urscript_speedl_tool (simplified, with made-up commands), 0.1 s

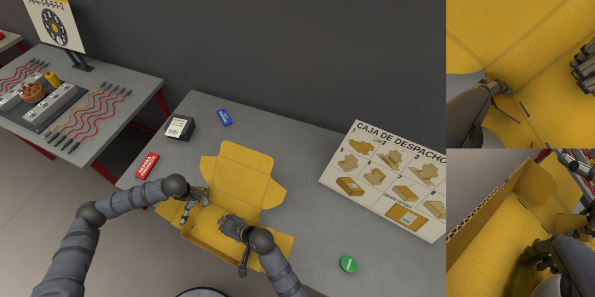R -32 886 197, 7 98 17, -89 -1 45, 85, tips 13 -3 124, 20 97 125, 4 96 125, -13 98 122, -28 96 107. L -181 832 269, -20 88 -42, -43 -47 -77, 96, tips 15 32 110, 21 -126 111, 4 -127 111, -12 -126 108, -29 -120 89. Base. Camera 1702, -7 83 55, 100 8 0

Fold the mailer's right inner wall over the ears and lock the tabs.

right: speedl(in_tool([0.000, 0.000, 0.000, 0.00, 0.00, 0.00]), a=5)
right: rq_move(35)
right: set_thumb([0.000, 0.000, 0.000])
right: set_index([0.000, 0.000, 0.000])
right: set_middle([0.000, 0.000, 0.000])
right: set_ring([0.000, 0.000, 0.000])
right: set_little([0.000, 0.000, 0.000])
left: speedl(in_tool([0.022, 0.051, 0.064, 0.17, 0.23, -0.02]), a=5)
left: rq_move(0)
left: set_thumb([0.000, 0.000, 0.000])
left: set_index([0.000, 0.000, 0.000])
left: set_middle([0.000, 0.000, 0.000])
left: set_ring([0.000, 0.000, 0.000])
left: set_little([0.000, 0.000, 0.000])
set_base([0.000, 0.000, 0.00])
